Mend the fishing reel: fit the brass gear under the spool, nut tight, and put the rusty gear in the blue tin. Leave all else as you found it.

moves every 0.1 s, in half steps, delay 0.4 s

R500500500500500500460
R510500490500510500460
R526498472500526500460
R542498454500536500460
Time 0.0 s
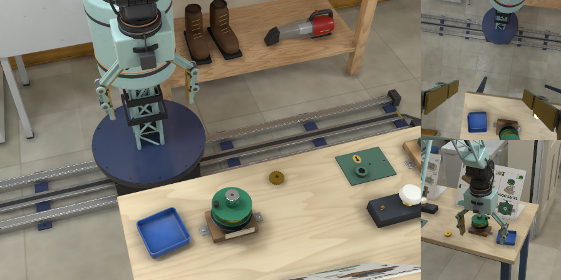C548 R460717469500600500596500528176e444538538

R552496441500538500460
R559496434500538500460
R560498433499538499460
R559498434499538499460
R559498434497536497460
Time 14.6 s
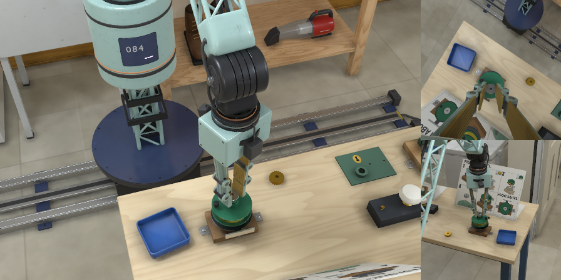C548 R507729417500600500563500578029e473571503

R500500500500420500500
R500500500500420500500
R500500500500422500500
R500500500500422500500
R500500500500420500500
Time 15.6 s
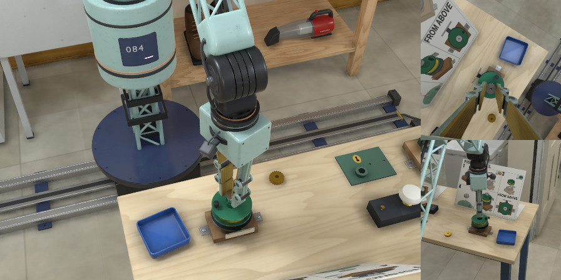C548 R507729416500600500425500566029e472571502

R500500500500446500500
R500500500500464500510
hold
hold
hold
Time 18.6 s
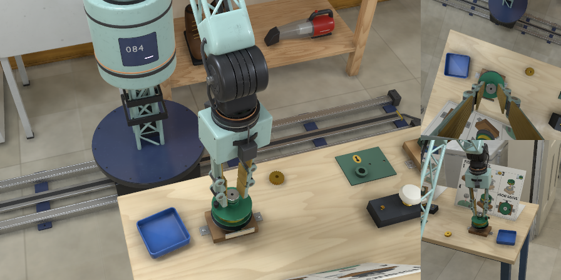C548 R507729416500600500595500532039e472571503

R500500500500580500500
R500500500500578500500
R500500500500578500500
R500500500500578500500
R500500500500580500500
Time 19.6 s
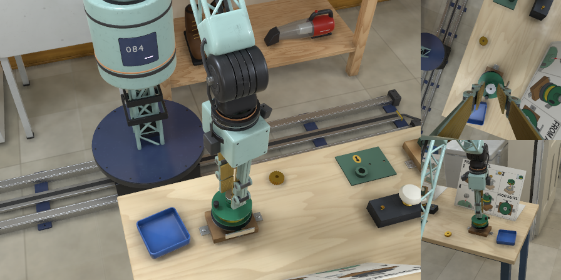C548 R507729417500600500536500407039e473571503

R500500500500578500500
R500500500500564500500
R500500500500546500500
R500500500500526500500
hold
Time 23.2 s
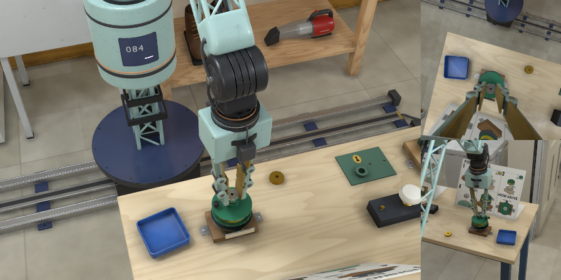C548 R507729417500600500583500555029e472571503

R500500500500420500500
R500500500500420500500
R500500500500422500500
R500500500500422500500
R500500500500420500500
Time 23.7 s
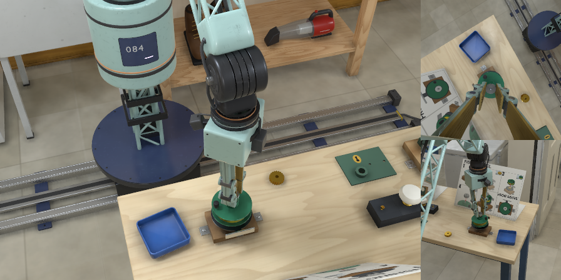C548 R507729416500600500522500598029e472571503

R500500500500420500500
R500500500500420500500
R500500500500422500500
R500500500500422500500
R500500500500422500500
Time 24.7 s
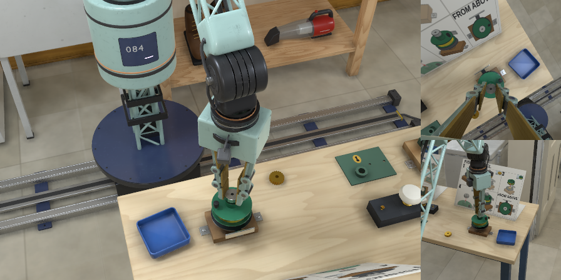C548 R507729416500600500404500527029e472571502

hold
hold
hold
hold
R500500500500512500500
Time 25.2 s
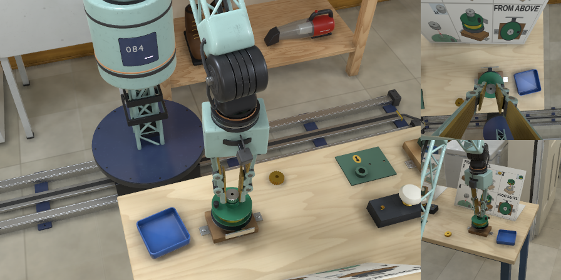C548 R507729416500600500400500490034e472571503

R500500500500536500500
R500500500500556500500
R500500500500570500500
R500500500500578500500
R500500500500580500500
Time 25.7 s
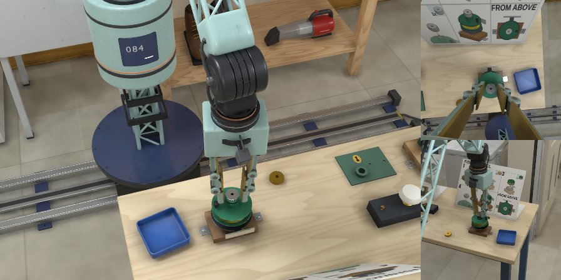C548 R507729416500600500400500503039e472571503

R500500500500578500500
R500500500500578500500
R500500500500580500500
R500500500500580500500
R500500500500578500500
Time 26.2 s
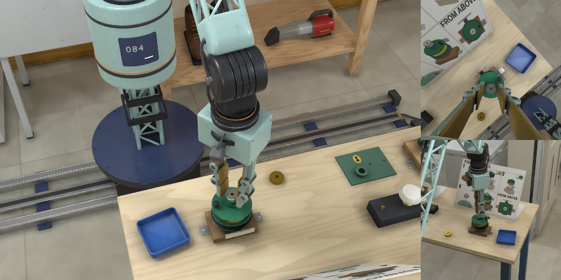C548 R507729416500600500427500568039e472571503

R500500500500578500500
R500500500500580500500
R500500500500580500500
R500500500500580500500
R500500500500580500500
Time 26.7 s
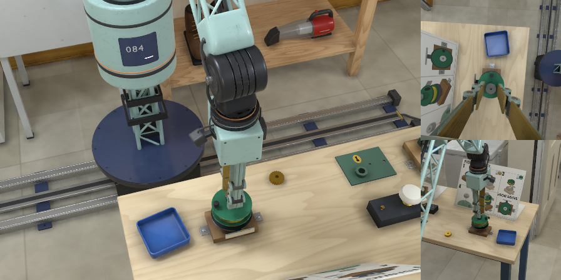C548 R507729416500600500494500600039e472571503

R500500500500578500500
R500500500500578500500
R500500500500578500500
R500500500500580500500
R500500500500580500500
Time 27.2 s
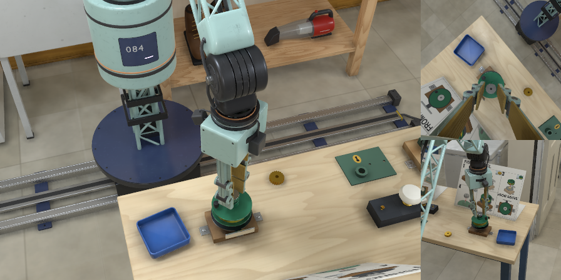C548 R507729416500600500565500576039e472571503

R500500500501578499500
R500500500501578499500
R500500500500578500500
R501500501500580500500
R500500500500578500500
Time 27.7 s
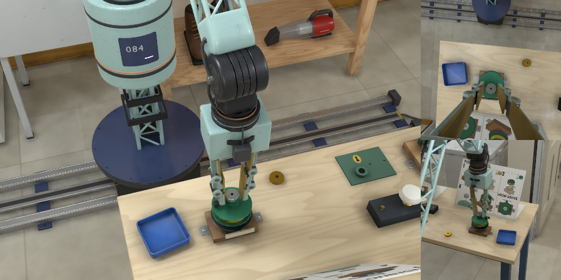C548 R507729416500600500600500510039e472571503

R499500499500578500500
R500500500500580500500
R501500501500580500500
R500500500500578500500
R500500500500578500500
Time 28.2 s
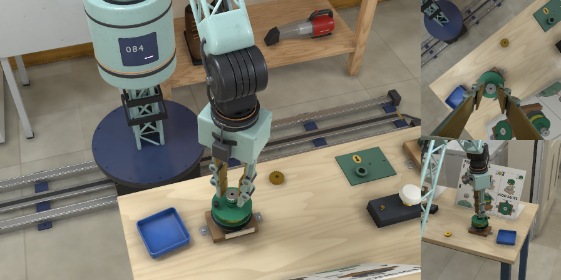C548 R507729416500600500579500439039e472571503

R500500500500578500500
R500500500500580500500
R500500500500578500500
R500500500500578500500
R500500500500578500500
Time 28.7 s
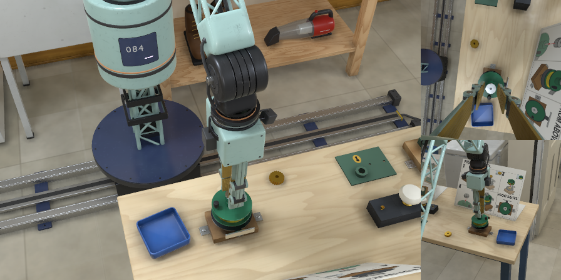C548 R507729416500600500514500401039e472571503

R500500500500566500500
R500500500500548500500
R500500500500526500500
hold
hold
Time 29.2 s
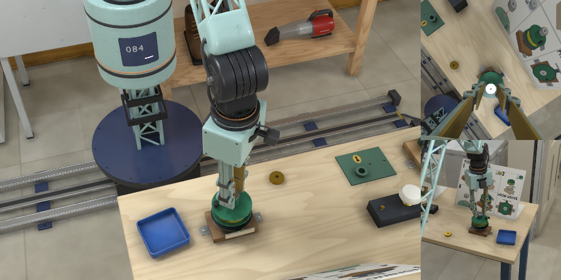C548 R507729416500600500445500416039e472571503

R500500500500498500483
hold
R500500500500500500500
hold
hold
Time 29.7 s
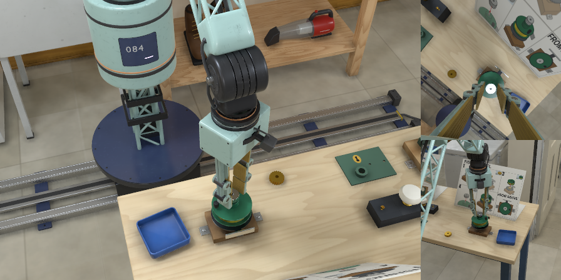C548 R507729416500600500436500423039e472571503

hold
R500500500500476500492
R500500500500448500500
R500500500500432500500
R500500500500424500500
R500500500500422500500
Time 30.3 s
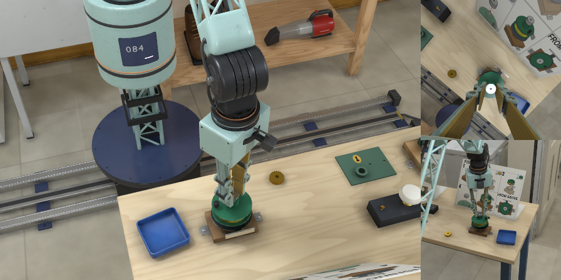C548 R507729416500600500438500422029e472571503

R500500500500422500500
R500500500500420500500
R500500500500420500500
R500500500500422500500
R500500500500422500500
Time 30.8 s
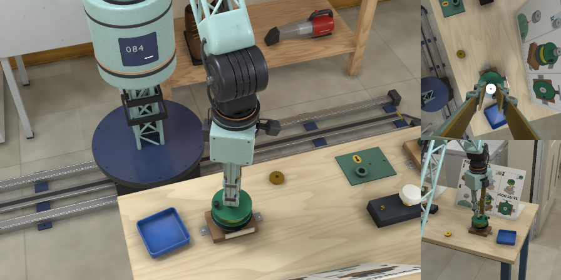C548 R507729416500600500502500400029e472571503

R500500500500422500500
R500500500500420500500
R500500500500420500500
R500500500500420500500
R500500500500420500500
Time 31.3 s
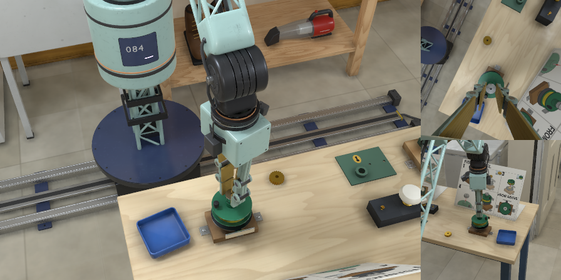C548 R507729416500600500570500429029e472571503

R500500500500422500500
R500500500500422500500
R500500500500420500500
R500500500500420500500
R500500500500422500500
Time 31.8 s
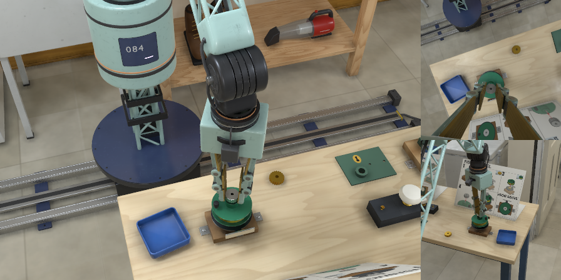C548 R507729416500600500600500497029e472571503

R500500500500422500500
R500500500500420500500
R500500500500420500500
R500500500500422500500
R500500500500420500500
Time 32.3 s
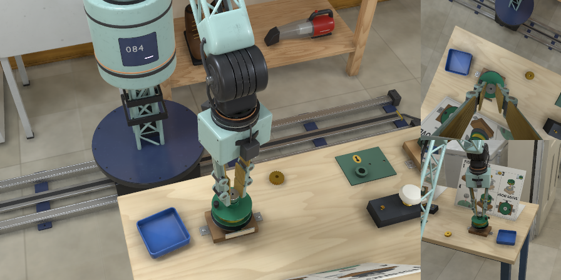C548 R507729416500600500574500567029e472571503

R500500500500420500500
R500500500500420500500
R500500500500422500500
R500500500500422500500
R500500500500420500500
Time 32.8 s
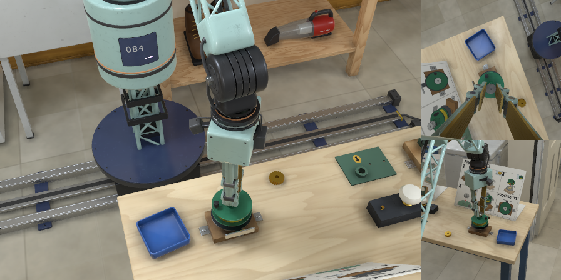C548 R507728416500600500507500600029e472571503

R500500500500420500500
R500500500500420500500
R500500500500420500500
R500500500500422500500
R500500500500422500500
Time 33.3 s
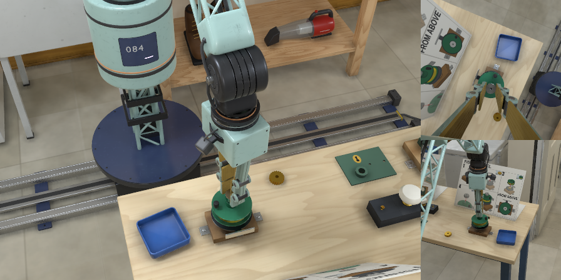C548 R507728416500600500436500577029e472571503

R500500500500428500500
R500500500500446500500
R500500500500466500510
hold
hold
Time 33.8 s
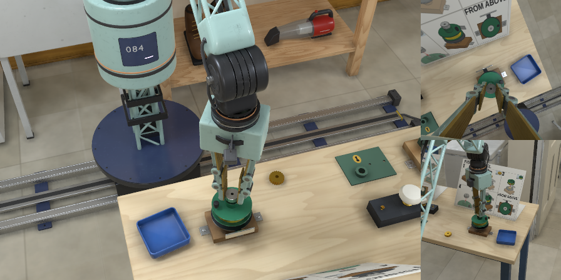C548 R507728416500600500401500512029e472571503

R500500500500500500500
R500500500500510500500
R500500500500534500500
R500500500500558500500
R500500500500572500500
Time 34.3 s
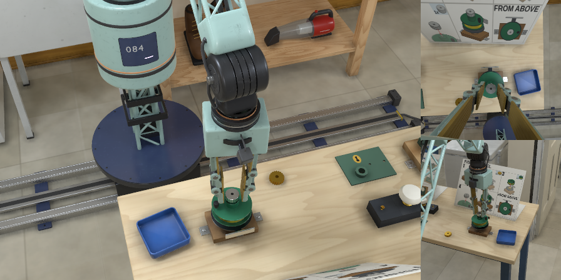C548 R507728417500600500400500491039e472571503

R500500500500578500500
R500500500500578500500
R500500500500578500500
R500500500500580500500
R500500500500580500500
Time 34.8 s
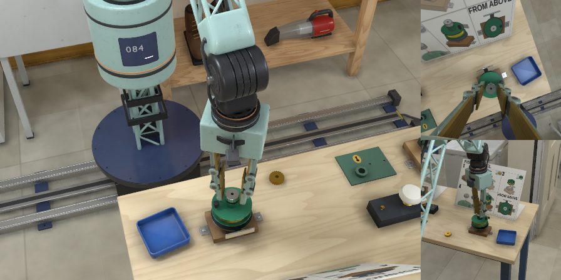C548 R507728417500600500407500536039e472571503

R500500500500578500500
R500500500500580500500
R500500500500580500500
R500500500500578500500
R500500500500578500500
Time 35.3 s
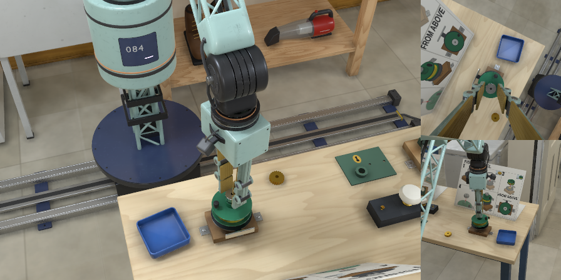C548 R507728416500600500458500591039e472571503

R500500500500578500500
R500500500500580500500
R500500500500580500500
R500500500500578500500
R500500500500578500500
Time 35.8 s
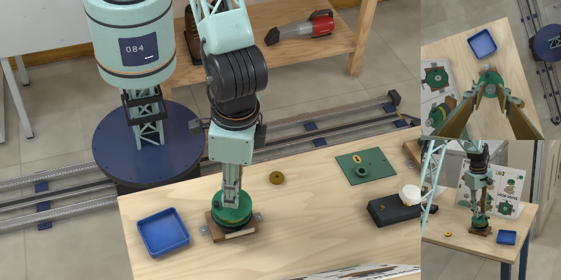C548 R507728416500600500532500595039e472571503

R500500500500580500500
R500500500500580500500
R500500500500578500500
R500500500500578500500
R500500500500578500500
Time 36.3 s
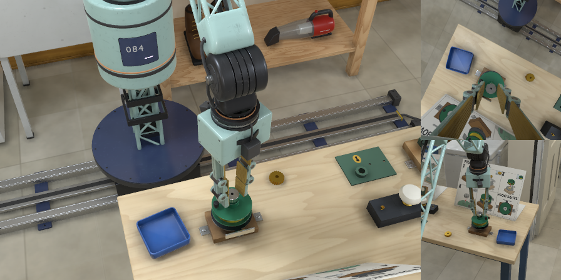C548 R507728416500600500589500546039e472571503

R500500500500580500500
R500500500500580500500
R500500500500578500500
R500500500500578500500
R500500500500578500500
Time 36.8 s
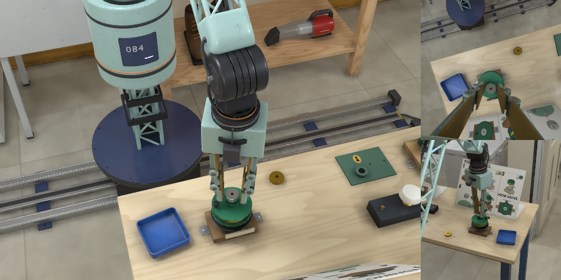C548 R507728416500600500596500472039e472571503

R500500500500580500500
R500500500500580500500
R500500500500578500500
R500500500500578500500
R500500500499580499500
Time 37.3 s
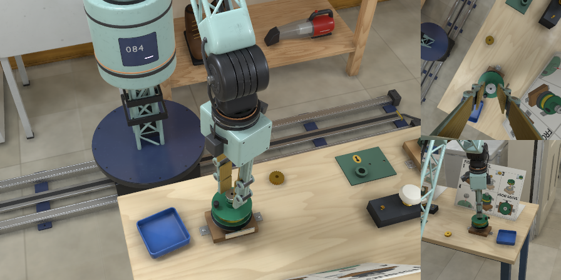C548 R507728416500600500550500414039e473571503

R500500500499580499500
R500500500500578500500
R500500500500564500500
R500500500500546500500
R500500500500526500500
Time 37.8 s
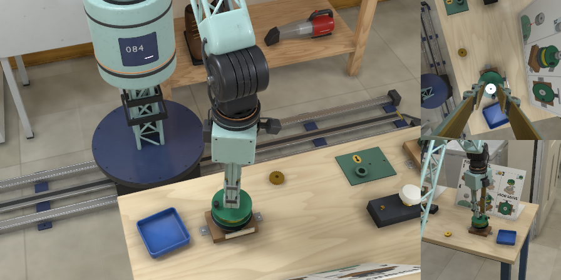C548 R507728416500600500476500403039e472571503

hold
hold
R500498500500498500483
R500500500
hold
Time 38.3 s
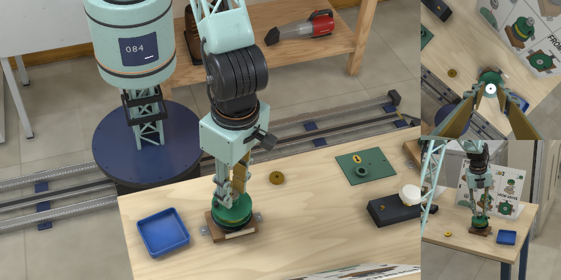C548 R507729416500600500436500423039e472571503

hold
hold
hold
hold
R500500500500500500491
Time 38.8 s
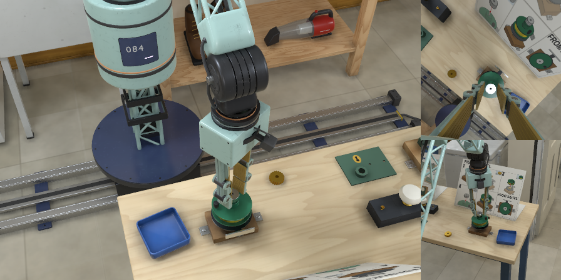C548 R507729416500600500436500423030e472571503

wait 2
R500500500500476500500
R500500500500450500500
R500500500500434500500
R500500500500426500500
R500500500500422500500
R500500500500422500500
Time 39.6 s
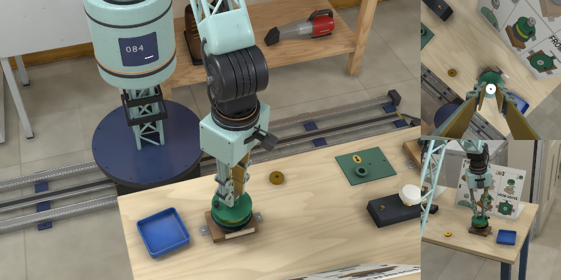C548 R507729416500600500447500415029e472571503

R500500500500422500500
R500500500500422500500
R500500500500422500500
R500500500500422500500
R500500500500420500500
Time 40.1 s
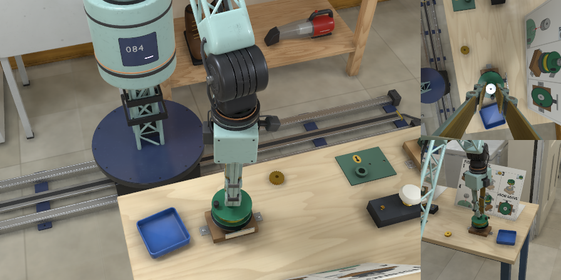C548 R507728416500600500516500401029e472571503

R500500500500422500500
R500500500500422500500
R500500500500420500500
R500500500500420500500
R500500500500422500500
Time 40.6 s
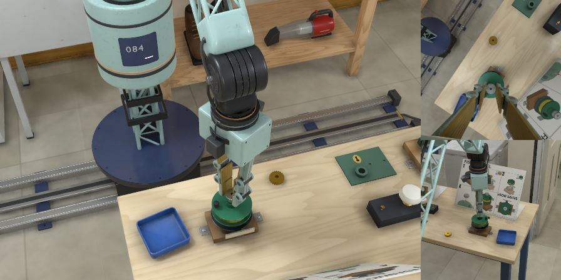C548 R507728417500600500579500439029e472571503

R500500500500422500500
R500500500500422500500
R500500500500422500500
R500500500500422500500
R500500500500422500500
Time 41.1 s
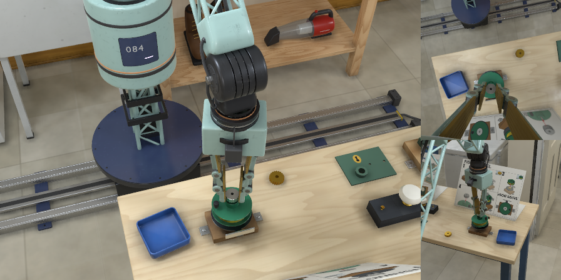C548 R507728416500600500599500510029e472571503

R500500500500422500500
R500500500500420500500
R500500500500420500500
R500500500500422500500
R500500500500422500500
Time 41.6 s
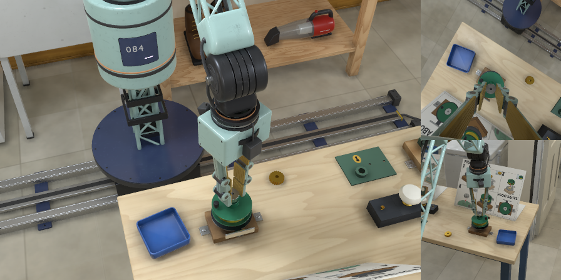C548 R507728416500600500566500575029e472571503

R500500500500422500500
R500498500500422500500
R500498500500422500500
R500498500500422500500
R500496500500422500500
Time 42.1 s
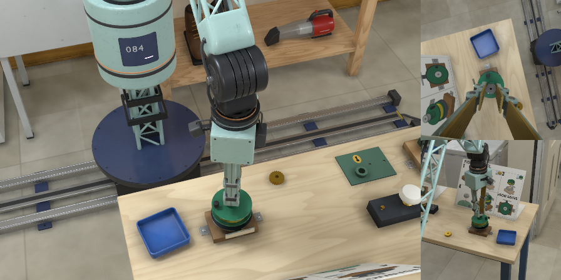C548 R507728416500600500495500600029e472571503

R500496500500432500500
R500496500500450500500
R500498500500470500500
hold
hold
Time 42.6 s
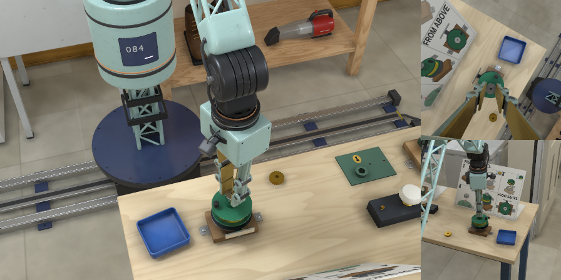C548 R507728416500600500429500570029e472571503

hold
R499482501
R496464504
R479460515500502500500
R461474529
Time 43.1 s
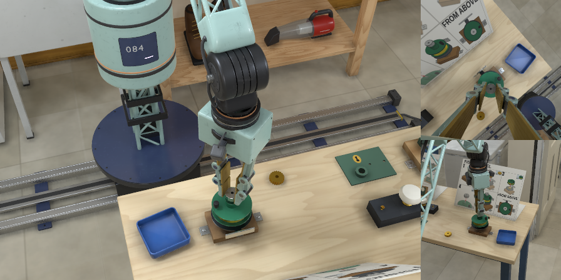C548 R507728416500600500417500556029e472571503

R443498544501504499500
R433516551
R434544550501504501500
R444562543503504503500
R460582530503504503500
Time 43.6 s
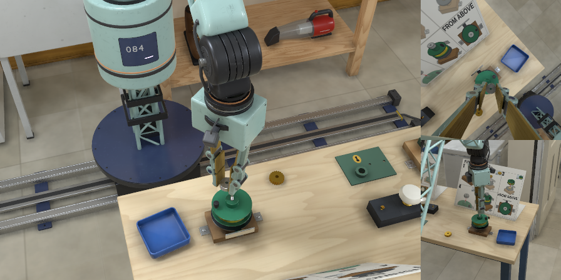C548 R501721421500600499418501557029e467563509

R471588519503504503500
R484586512501504501500
R491578508499504501500
R496560504
R499544501
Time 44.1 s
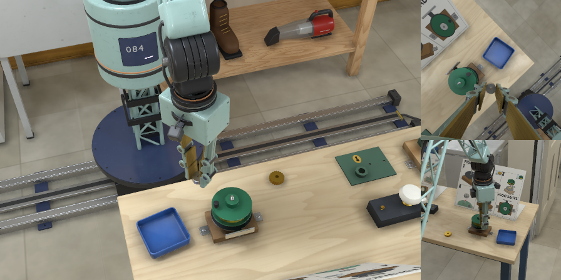C548 R487737432501600500420500560029e462565505

R500526500
R500518500
R500508500
hold
hold
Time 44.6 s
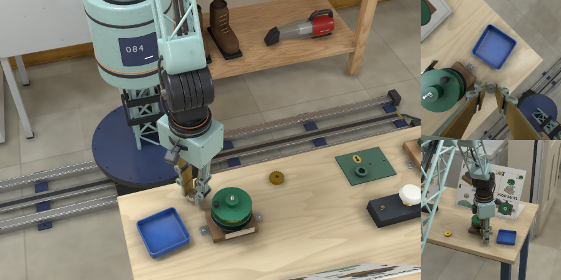C548 R485754434500600500421500562029e464573498

R500500500500500500513
hold
hold
hold
hold
hold
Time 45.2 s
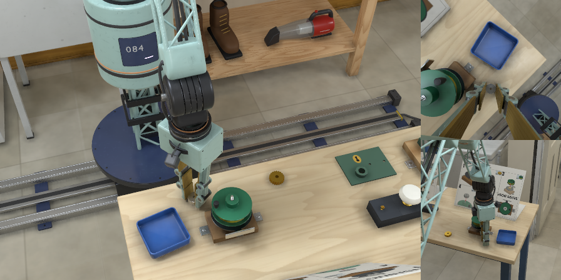C548 R485755434500600500421500562031e465574497

R500496500
R500480500
R503458500500502500504
R506432497
R510416493501504499500
R519408485501506499500
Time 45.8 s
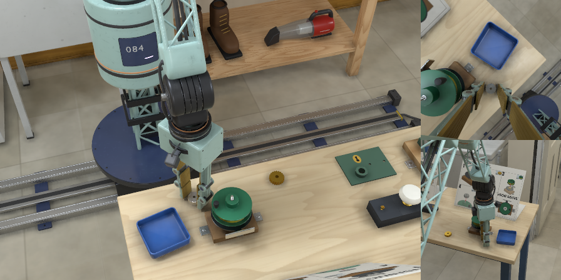C548 R485754434500600500421500562042e464573498

R530410476
R546426467501504501500
R557440456501504501500
R566464447501504501500
R567486449501504501500
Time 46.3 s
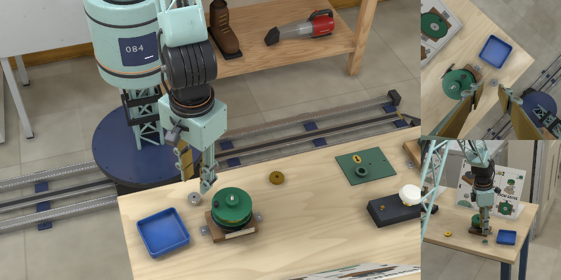C548 R489732431501600499424501565046e462562509

R554502458500504500500
R536510471
R519516485497502497500
R509522494
R500516500
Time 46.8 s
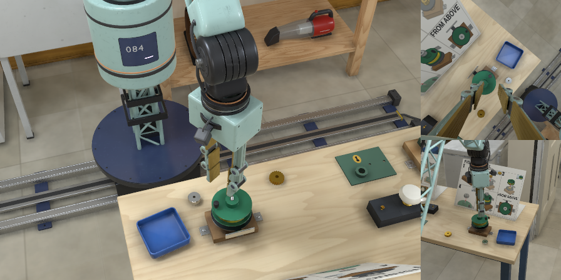C548 R505723418499600501426499567046e471567506

hold
hold
hold
R500518500
R500534500
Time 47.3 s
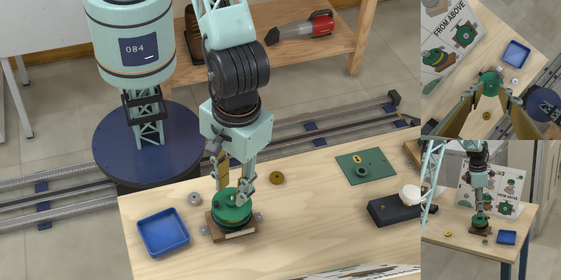C548 R507726417500600500427500568046e472570504

R500540500
R500530500
R500516500500500500500
R500506500
hold
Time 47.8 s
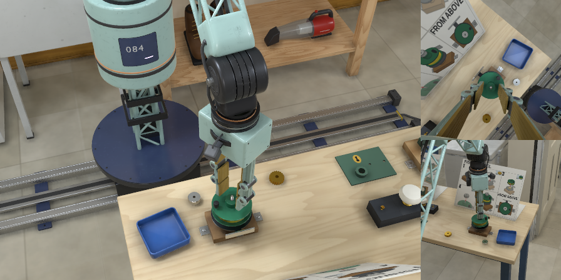C548 R507732416500600500427500568046e473573501

R500500500500500500475
hold
hold
hold
hold
